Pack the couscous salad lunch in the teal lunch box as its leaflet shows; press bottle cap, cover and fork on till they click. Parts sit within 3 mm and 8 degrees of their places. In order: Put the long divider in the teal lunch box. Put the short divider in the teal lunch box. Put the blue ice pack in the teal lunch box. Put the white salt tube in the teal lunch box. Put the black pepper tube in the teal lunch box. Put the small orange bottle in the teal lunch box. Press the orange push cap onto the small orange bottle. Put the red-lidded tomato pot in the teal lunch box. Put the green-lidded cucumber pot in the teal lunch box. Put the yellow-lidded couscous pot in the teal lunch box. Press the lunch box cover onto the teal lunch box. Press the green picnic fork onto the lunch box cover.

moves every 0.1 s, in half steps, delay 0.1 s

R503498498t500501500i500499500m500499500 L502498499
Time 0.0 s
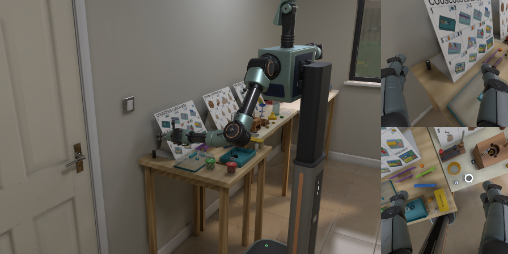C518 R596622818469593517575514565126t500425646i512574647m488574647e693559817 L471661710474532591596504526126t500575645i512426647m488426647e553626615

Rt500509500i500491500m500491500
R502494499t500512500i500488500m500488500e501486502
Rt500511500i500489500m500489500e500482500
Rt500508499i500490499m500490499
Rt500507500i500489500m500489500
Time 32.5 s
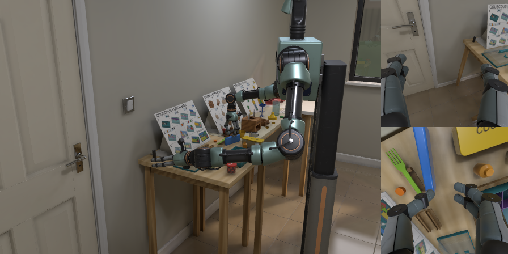C518 R563685791502600497565496424033t500474645i512524647m488524647e633606765 L479648598438532571576504565126t500575645i512426647m488426647e593613547

R529510571
R533518566497500500500
R523524546493502498500
R513526523495502496500
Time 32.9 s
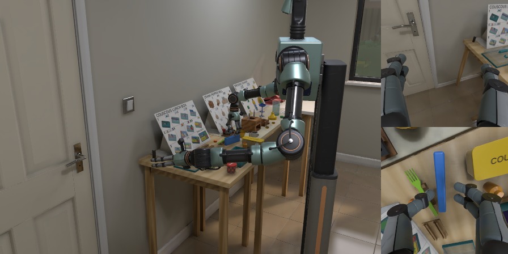C518 R568687805500600501567500426033t500474645i512524647m488524647e634602768 L479648598438532571576504565126t500575645i512426647m488426647e593613547

R504526505498502497500
R502524499
R502512499
R503504498
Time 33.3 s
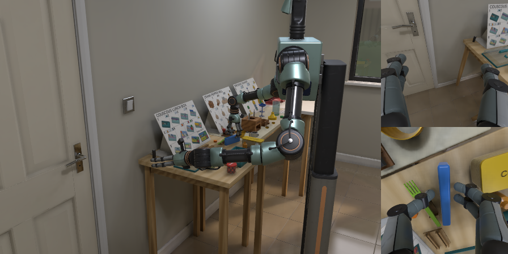C518 R569693808502600498566497425033t500474645i512524647m488524647e628605766 L478648598438532571576504565126t500575645i512426647m488426647e593613547

hold
hold
Rt500503500i500496500m500495500
Rt500504500i500495500
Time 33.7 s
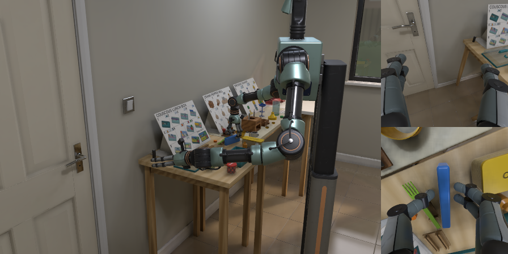C518 R570694808502600498566497425033t500474645i512524647m488524647e628605766 L479648598438532571576504565126t500575645i512426647m488426647e593613547

Rm500495500
Rt500504500i500495500m500495500
Rt500504500i500495500m500495500
Rt500504500i500495500m500495500
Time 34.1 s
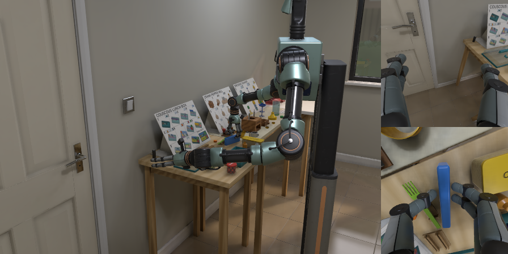C518 R569694808502600498566497425024t500478645i512520647m488519647e628605766 L479648598438532571576504565126t500575645i512426647m488426647e593613547

Rt500504500i500495500m500495500
Rt500504501i500495500m500494500
Rt500499500i500499500m500499500
R502498499t500509496i500493497m500492496
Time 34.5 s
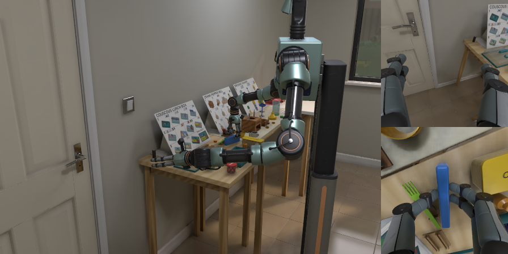C518 R569694808502600498566497425016t500482646i512515647m488515647e628605766 L479648598438532571576504565126t500575645i512426647m488426647e593613547

Rt500519491i500486494m500485493
Rt500526487i500481491m500480491
hold
Ri500481491m500480491
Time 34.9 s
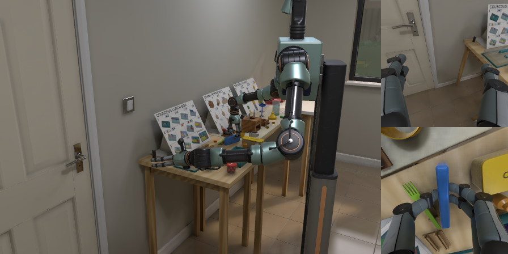C518 R569694808502600498566497425013t500483645i512514646m488513646e628605766 L479648598438532571576504565126t500575645i512426647m488426647e593613547

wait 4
R502496499
hold
hold
hold
R502474496501498502500
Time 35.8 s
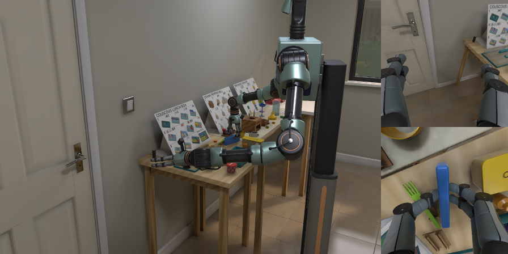C518 R569694808502600498566497425013t500483644i512513646m488513646e628605766 L479648598438532571576504565126t500575645i512426647m488426647e593613547

R501456492505494504500
R497458470509488505500
R492472443512482509500
R485478415513478513500
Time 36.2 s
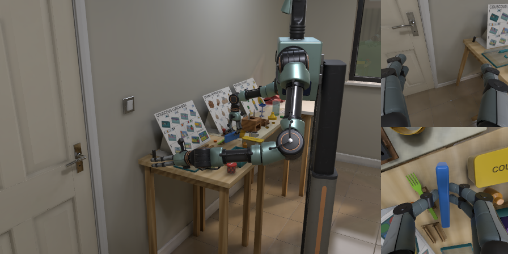C518 R569687804499600503571503429013t500483644i512513646m488513646e635602768 L479648598438532571576504565126t500575645i512426647m488426647e593613547

R482480395511474514500
R484480384511474517500
R484480384511474517500
R485482383508478517500
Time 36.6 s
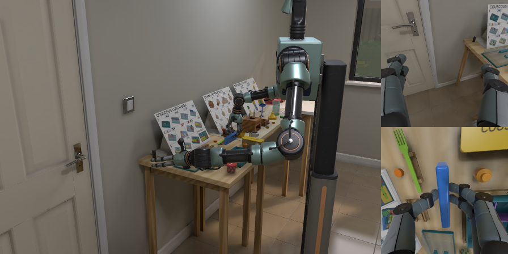C518 R565683782487598511581517444013t500483644i512513646m488513646e647602765 L479648598438532571576504565126t500575645i512426647m488426647e593613547

R484482381505482519500
R479484385501488514500
R473486390499494508500
R466486397492500496500
